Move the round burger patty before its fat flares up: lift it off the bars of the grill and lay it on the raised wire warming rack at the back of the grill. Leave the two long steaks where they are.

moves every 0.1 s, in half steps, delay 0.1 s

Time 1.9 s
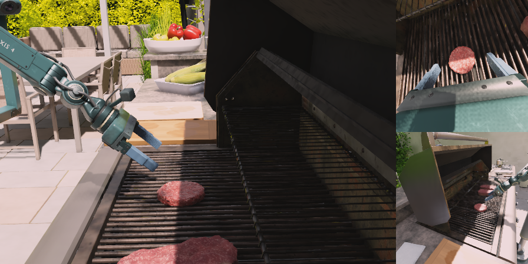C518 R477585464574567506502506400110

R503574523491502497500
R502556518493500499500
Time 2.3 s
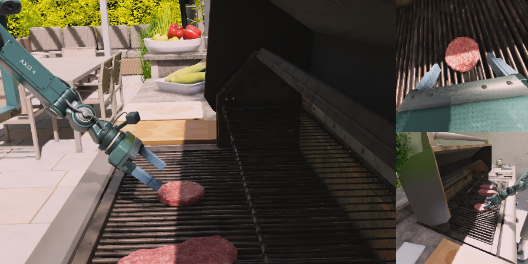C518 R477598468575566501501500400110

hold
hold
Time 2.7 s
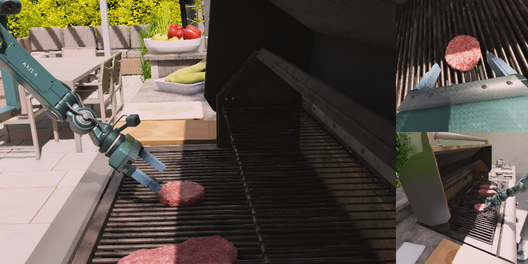C518 R477599469575566501501500400110

R525540499500504500500
R533540501500504500500
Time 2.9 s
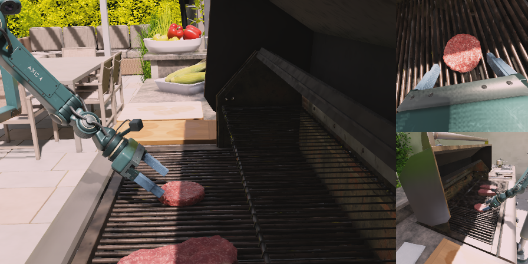C518 R479603469575566500499500400110

R537532499
R538520501500502500500
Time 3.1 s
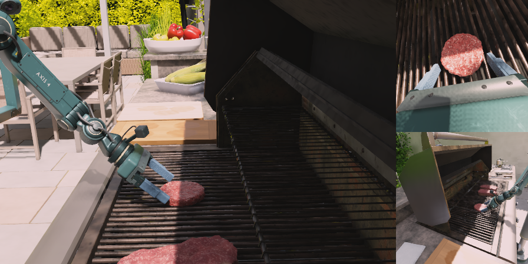C518 R483607469575566499498500400110

R537508499
R534504499
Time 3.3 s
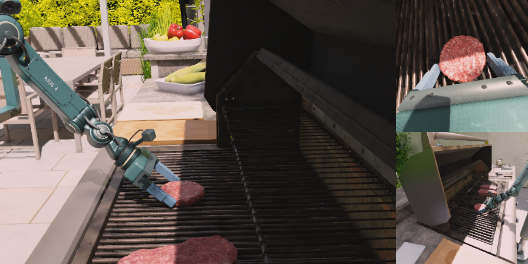C518 R486609469575566498498500400110

R521502498
R508500500
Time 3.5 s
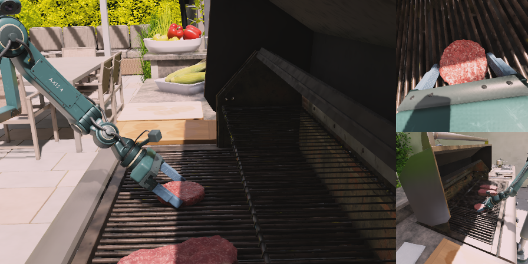C518 R490609469575566498498500400110

hold
R499498501500500500475
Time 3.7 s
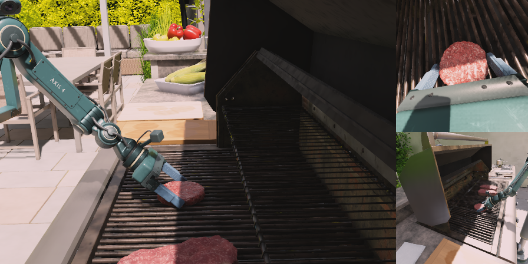C518 R490609468575566498498500400110

R500500500
hold
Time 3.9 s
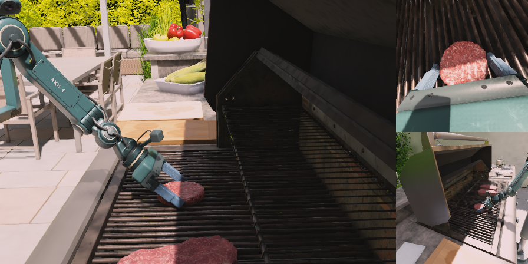C518 R490609469575566498498500400108

hold
R500500500500500500497
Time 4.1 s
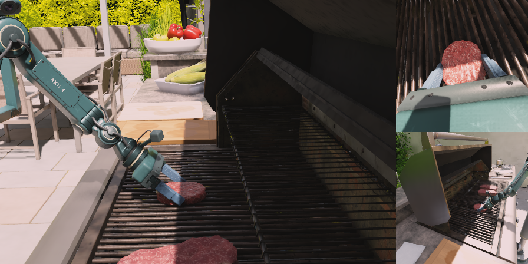C518 R490609469575566498498500400086

hold
hold
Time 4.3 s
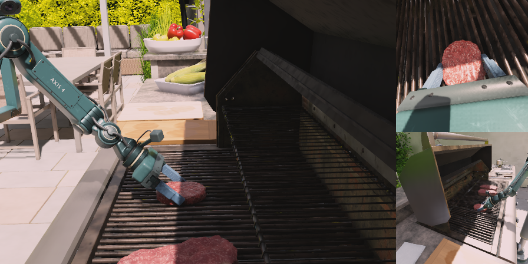C518 R490609469575566498498500400085

hold
hold
